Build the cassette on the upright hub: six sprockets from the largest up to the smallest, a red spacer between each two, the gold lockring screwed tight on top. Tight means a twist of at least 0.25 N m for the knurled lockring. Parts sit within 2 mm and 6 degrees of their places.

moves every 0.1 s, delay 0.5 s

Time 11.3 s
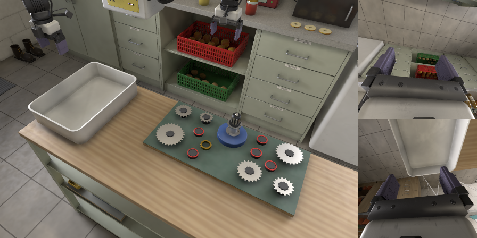C546 R379630469500600500587500450094e343599541 L549630494500600500413500550094e575582571

hold
B500503502
B500510507
B500521514
B501532521
B502542528
B502550534
B503557539
B506562542
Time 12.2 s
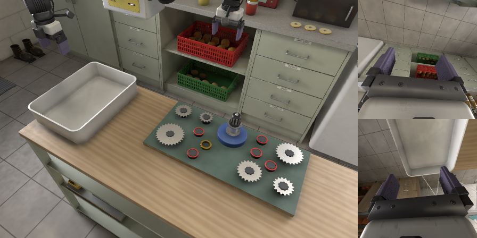C546 R384630466500600500588500452094e347599537 L554630494500600500412500548094e579582572

B509567545
B511569547
B513569547
B515567547
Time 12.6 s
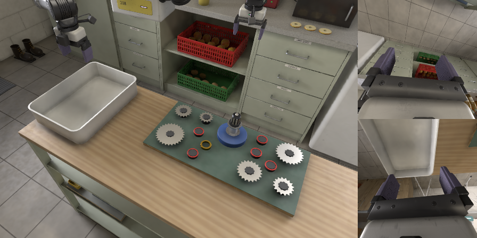C546 R415631451500600500592500460094e371599518 L581630495500600500408500540094e598582575

B517563544
B518558541
B517551537
B516544532
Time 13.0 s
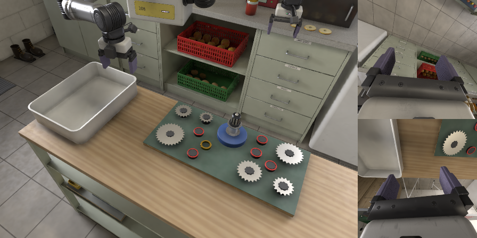C546 R460630431500600500596500473094e407599492 L619630497500600500404500527094e624582579

B514535526
B511526519
B507516513
B503507506
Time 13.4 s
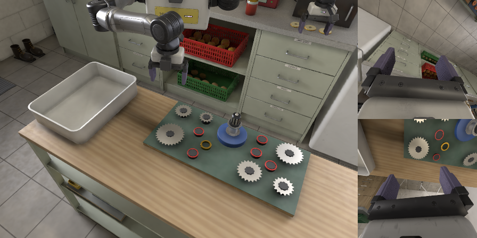C546 R501630416500600500599500485094e440599470 L650629501500600500401500515094e645582583

hold
hold
hold
hold
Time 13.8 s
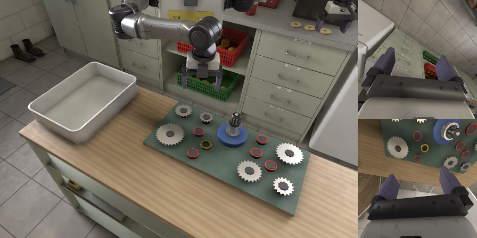C546 R521630410500600500600500491094e457599460 L665629503500600500400500509094e655582585

hold
hold
hold
hold
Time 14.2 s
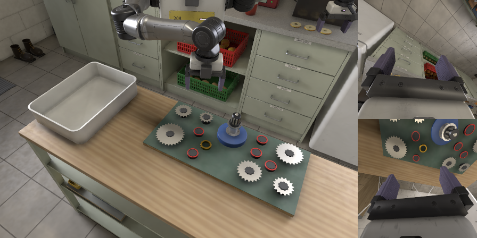C546 R521630410500600500600500491094e457599460 L664630504500600500400500509094e655582585

R502500501500500499500
R505501501501500496500
R509501502501500494500e499500500
R513501504502500491500e499499499
R517501506503500489500e496500501
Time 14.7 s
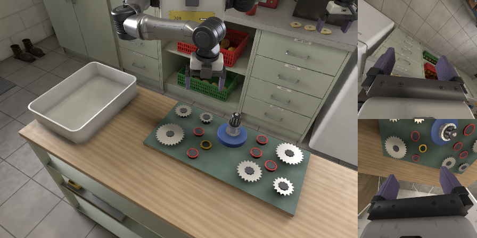C546 R521630410500600500600500491094e458599460 L664630504500600500400500509094e655582585

R520501506503501486500e496502500
R523499507504502484500e496503500
R526496509505503481500e494502500
R529494510507504479500e495504500
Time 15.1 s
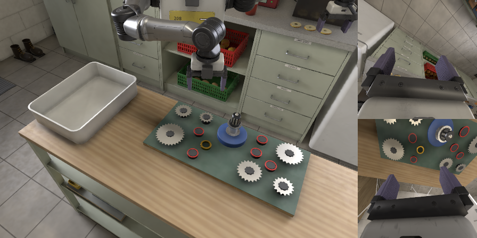C546 R524631410506600501599494491094e457599459 L664630504500600500400500509094e655582585

R531491511508505477500e494504500
R532487511509506475500e493503500
R531482510511508474500e491503501
R530478509513510473500e492505500
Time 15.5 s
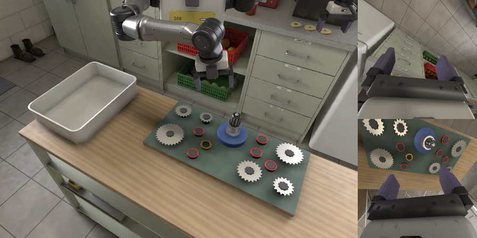C546 R533631413527596506596474488094e456600459 L664630504500600500400500509094e655582585

R528473506515512472500e492505500
R526469502518515471500e490505501
R521468497520517471500e491506500
R516466492522519472500e490505501
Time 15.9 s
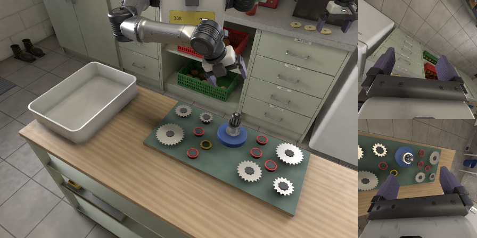C546 R546626418558580513581446476094e453601459 L665630504500600500400500509094e655582585

R510467486524521473500e490504501
R504470480526522474500e490506501
R497474473528524476500e490506501
R491482468530525478500e491507501
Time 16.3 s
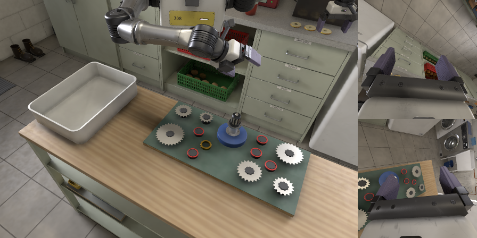C546 R557615420587548514547428449094e450603460 L665630504500600500400500509094e655582585

R485493465532526480500e490507501 Le500501500
R480502464533527482500
R475513464535528485500
R472523468536527488500e490505502
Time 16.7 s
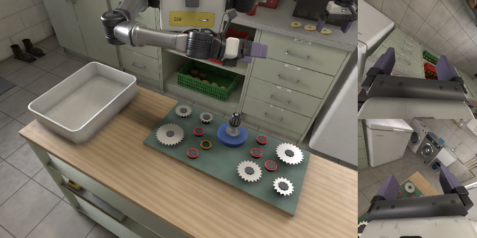C546 R560601413599510495501443418094e446604460 L664629504500600500400500509094e655582585

R469533472536527491500e491505501
R468543479537526495500e492505501
R466549487537526497500e491504502
R464553495536525499500e491505502
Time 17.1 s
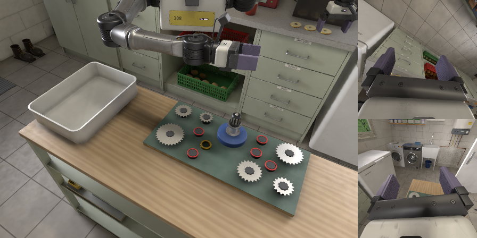C546 R554599398590494458457491410094e442607461 L664630504500600500400500509094e655582585

R463554503536524501500e491503502
R458554508537525501500e489505503
R452549510537527500500e487505504
R446544511535529499500e484503505
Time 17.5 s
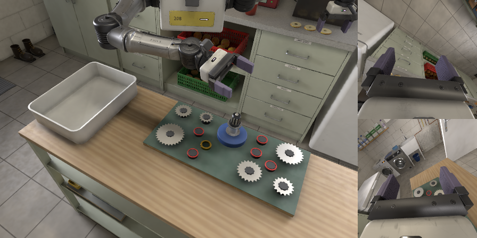C546 R541614388568516428429539442094e438609461 L664630504500600500400500509094e655582585

R442539512534531498500
R441533514533532497500
R442526516530533496500
R446522518527532497500
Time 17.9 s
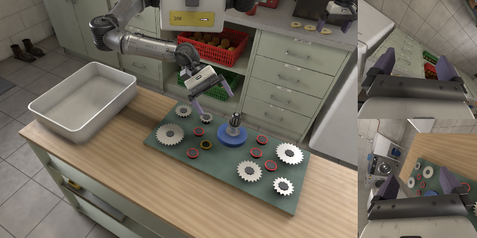C546 R524637389541556427417556497094e433612463 L664630504500600500400500509094e655582585

R451517519525529498500
R458513519522526499500
R464509519519523500500
R470506517517519500500
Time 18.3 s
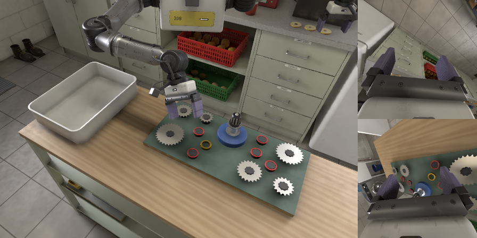C546 R500652395516585450432546558094e425614466 L664630504500600500400500509094e655582585

R476504515514515500500
R482503512511512501500
R487501509508509501500
R492500505505505500500
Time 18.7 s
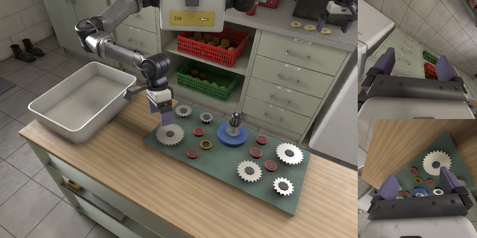C546 R481659404503598478464521591094e418616469 L664630504500600500400500509094e655582585

R496500502502502500500
hold
hold
hold
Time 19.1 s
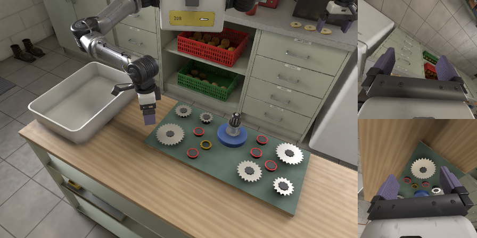C546 R472661410500600497484503599094e415617470 L664630504500600500400500509094e655582585

hold
L500501498
L499503495500501501500
L499505491500502501500
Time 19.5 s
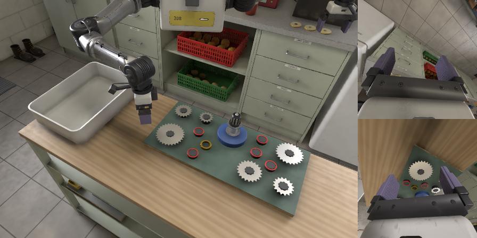C546 R470661411500600500487500599094e414617471 L664630504500600500400500509094e655582585

L498506487500503501500e508508489
L497508484500504502500e510511485
L496510481500504503500e511511483
L495512477500505503500e512511479
L492513473499506502500e513514475
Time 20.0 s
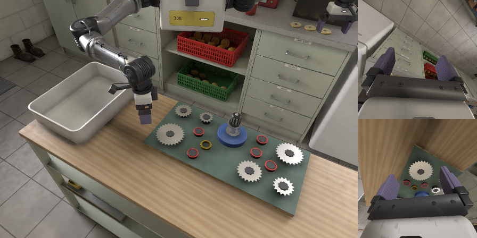C546 R470661411500600500487500599094e414617471 L664631502499600500401499510094e656583583

L490514470499507503500e513516471
L488516467500507503500e513516467
L485517465500508503500e512517463
L482517462500509503500e511519460
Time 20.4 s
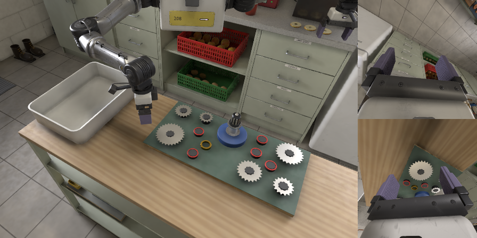C546 R470661411500600500487500599094e414617471 L663635494496600500401496516094e661587576

R500500500 L479517460500510504500e509520456
L475518458500510504500e507521454
L471518456499511503500e504521451
L466518455499511502500
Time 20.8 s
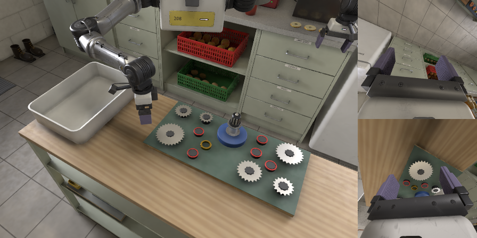C546 R470661411500600500487500599094e414617471 L658641481491600501404492527094e666594562

L462517456500511502500
L458516456500512502500
L454515456500513502500
L450514458500513502500
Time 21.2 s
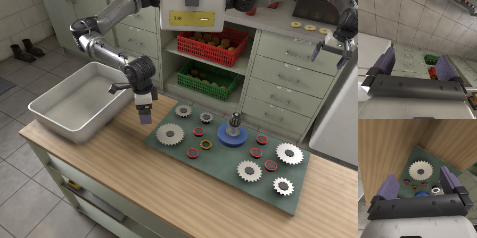C546 R470661411500600500487500599094e414617471 L647649463486599502410487541094e669603542

L446513460499513501500e479513442
L443511462499514501500e475511444
L440508465499514500500e471508445
L438508468499513500500
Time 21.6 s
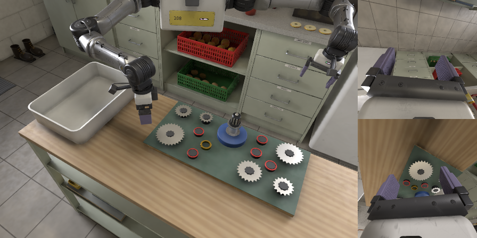C546 R470661411500600500487500599094e414617471 L630656444484599505419484556094e666610519

L437506472498513499500
L436505476498513499500e462504454
L436503480498513499500
L437502483498513498500
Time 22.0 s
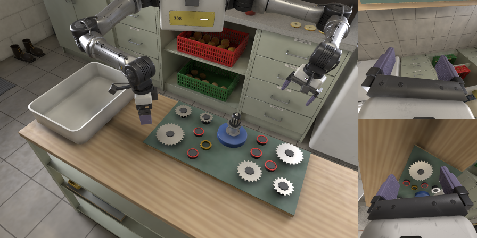C546 R470661411500600500487500599094e414617471 L607660428484598508432483571094e656616495

L437502487498513498500e457500465
L438501490497512498500
L441499493497511498500
L444499497498511498500
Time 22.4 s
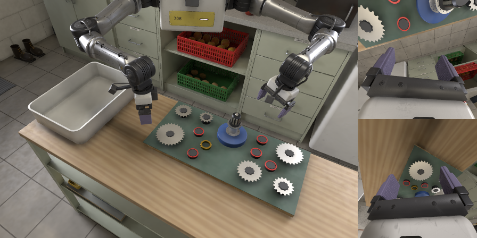C546 R470661411500600500487500599094e414617471 L580662418487599509446486583094e640618475

L447498499497510498500e460494480
L451498500497510498500
L455498502497509498500
L459499504498508498500
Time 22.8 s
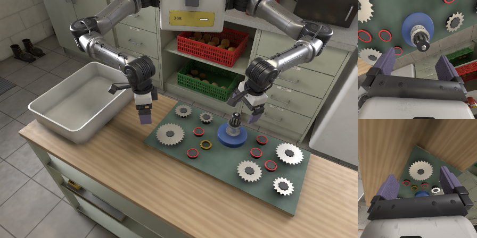C546 R470661411500600500487500599094e414617471 L554663413492599507461490592094e621618461

L463498505497507498500
L469498504497506498500e474493493
L474498504498505499500
L478498504499504499500
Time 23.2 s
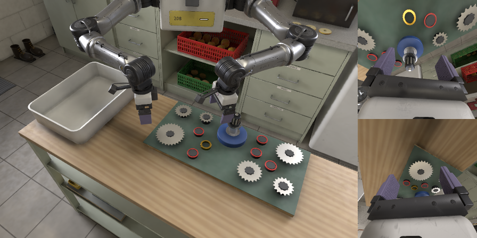C546 R470661411500600500487500599094e414617471 L533662413496600505475495597094e605617454

L483499504499503499500
L488499503499502500500
L494500501499501500500
L497500500
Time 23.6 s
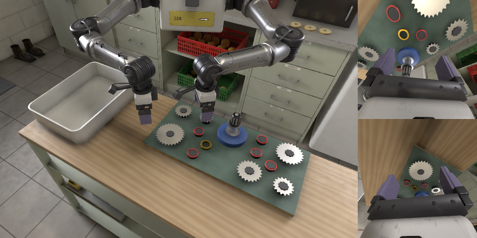C546 R470661411500600500487500599094e414617471 L519661415499600501484499599094e593615451

L499500500
hold
hold
R502506500500500500461 L498506500500500500461
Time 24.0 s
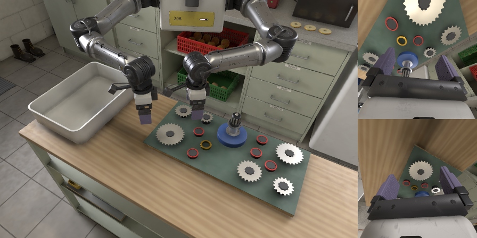C546 R470661411500600500487500599094e414617471 L514661416500600500487500599094e588615450

R505515501 L496515499
R505530501e504510499 L495530500
R504542501e505517500 L496542500
R504547501 L496547500
R504545501 L497545500
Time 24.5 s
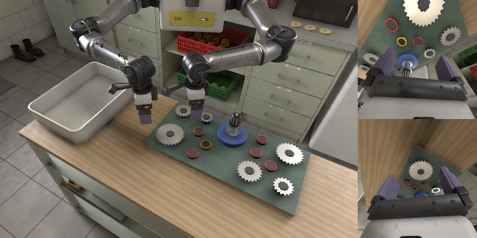C546 R470662411500600500487500599094e414617471 L513662416500600500487500599094e588615450

R503536501 L498536500
R501524500 L498524500
R500511500 L499511500
hold
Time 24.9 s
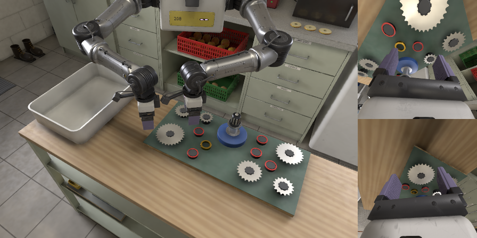C546 R472675411500600500487500599073e417624471 L512675416500600500487500599072e585623450

hold
R500507500 L499508499
R500515500 L498515499
R501517500 L498517501e495506501
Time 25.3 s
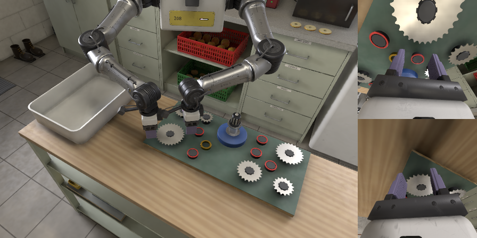C546 R473688411500600500487500599055e419630471 L511688416500600500487500599055e583630451

R501514500 L498513501
R503508500 L497507499
R504503500 L496503499
R505499501 L494500499
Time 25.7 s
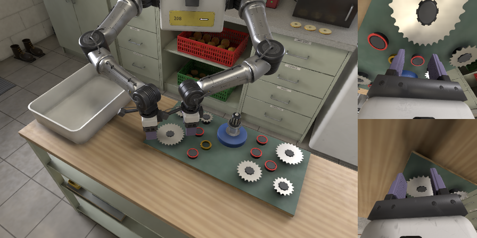C546 R473690411500600500487500599055e419632471 L510690416500600500487500599055e582631452

R505500501 L494500499
R505500501 L495500500
hold
hold
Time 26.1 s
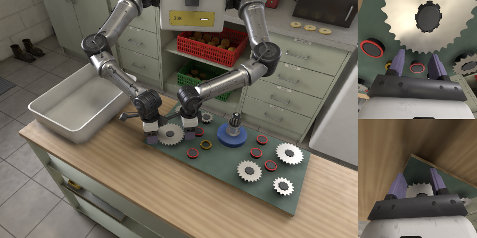C546 R474695411500600500487500599055e420634471 L509695416500600500487500599055e580632452

R505496501 L496495500500500501500
R507490501 L498490500
R516480501500501499500 L507480499500501501500
R527473502500502499500e510486492 L518472498500502501500
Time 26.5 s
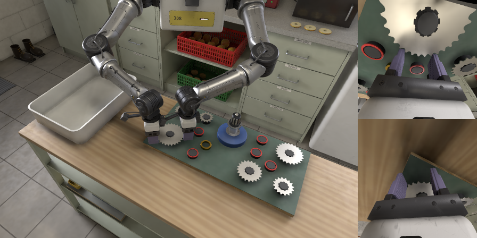C546 R474695411499600500488500599055e421634471 L508695416501600500487500599056e579632452

R536467502500502498500e515483489 L527466499500502501500
R540463503500502498500 L532463499500502501500
R542462504500502499500 L533463500500503502500
R544464504500502499500 L535464500500503502500e537478505
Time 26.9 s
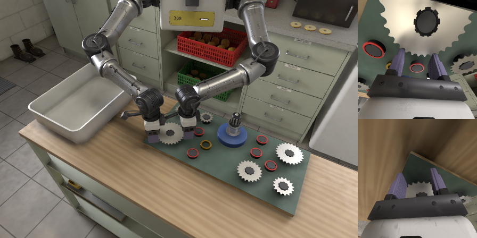C546 R476691411499600500488500599055e421632470 L510692416501600500488500599056e581631452

R547468504501503498500 L538467500500503501500
R549471503501503498500 L541471499500504501500
R551476504500503499500 L542477499500504501500
R554481505500503499500 L545482500500504501500
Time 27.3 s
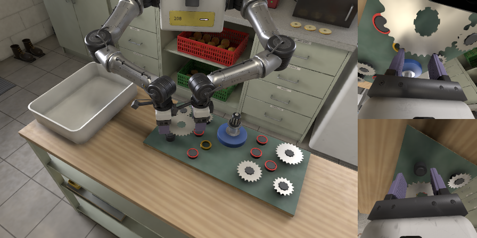C546 R489677412499600499492500600055e428625466 L523677415501600500492500600056e595623452

R556488505500503498500e544492494 L547488501500504501500
R556495504500503498500 L548495501500503501500
R554501504 L545501500500503501500
R550504504500502498500 L541505501501503501500e529498519
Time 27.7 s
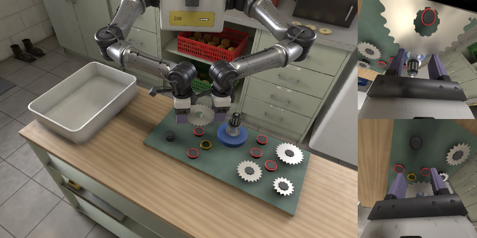C546 R507666413498600500497500600056e442620461 L541666415501600500496500600056e611616456

R538507504500503498500 L529508501501503501500
R524509503 L516509500500503501500
R512507501499501499500 L503507500
R506502501 L497502500
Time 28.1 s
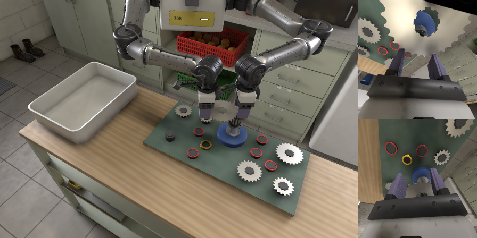C546 R528663415498600500501500600056e460618460 L562663415501600500501500600056e627615464

hold
hold
R505500500 L496500501
R505502500500499498500 L496503502500500502500
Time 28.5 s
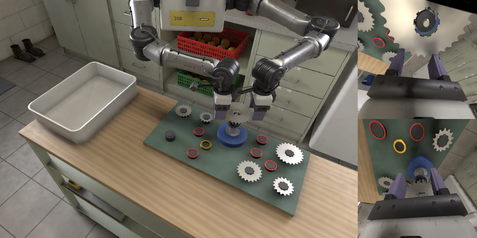C546 R538667416499600500504500600056e470620460 L572667414501600500504500600056e633615468

R505504500 L496505502500499502500
R505505501500499499500 L496505502
R505505501 L496505501
R505505501 L496505501
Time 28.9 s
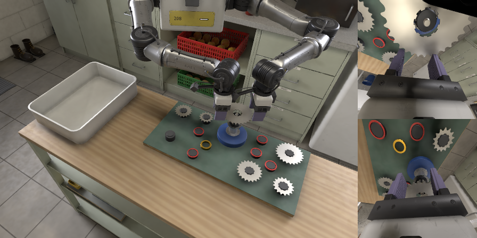C546 R538667416498600500504500600056e470620460 L572667414501600500504500600056e633615468

R504505501 L496506501
R504506501 L496506501
R505507500 L496507501
R505506500 L496505500
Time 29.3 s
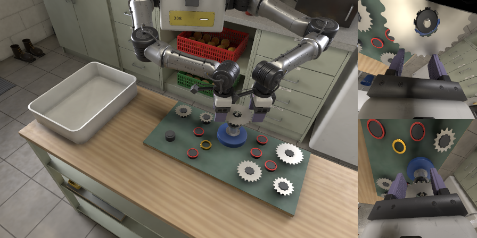C546 R538669416498600500503500600056e471621461 L572669415501600500502500600056e633616469

R505505500 L496505500
R505505500 L496505500
R505505500 L497506500
R505505500 L496506500
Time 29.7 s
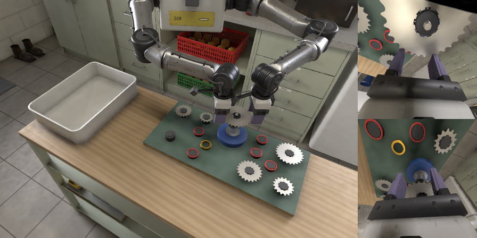C546 R538672416498600501503500600056e471623461 L572672415501600500502500600056e633617469

R505505500 L496506500
R505505500 L496505500
R505505500 L497505501
R505505500 L497505500
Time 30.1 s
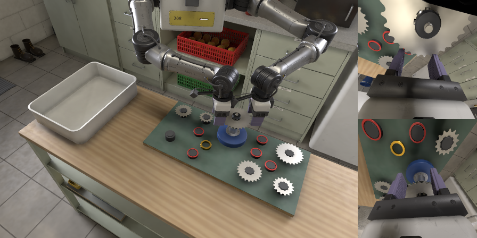C546 R538674416498600500503500600056e471624461 L572674415501600500503500600056e632619469

R505505500 L496505500
R505505500 L496505500
R505503500 L496504500
hold
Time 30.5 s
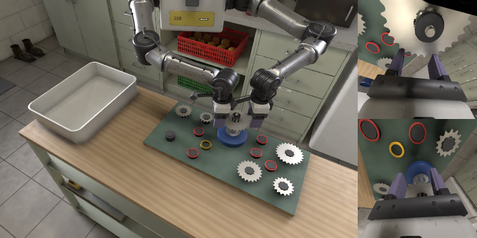C546 R538677416498600501503499600056e471625462 L572677415501600500503500600056e632620469

hold
hold
R503500500 L499500500500500501497
R500500500 L502500500500500501497
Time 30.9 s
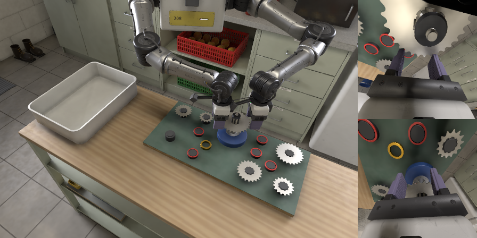C546 R538679416498600500503500600056e472627462 L572679415501600500503500600056e632621469

R496499500 L506499500500500501497
R491497501e487496498 L510498499
R486491500 L513500495500502500500
R481484498 L516505491500504500500
R473476497 L519518488500505500500
R465472498 L520530487500505500500
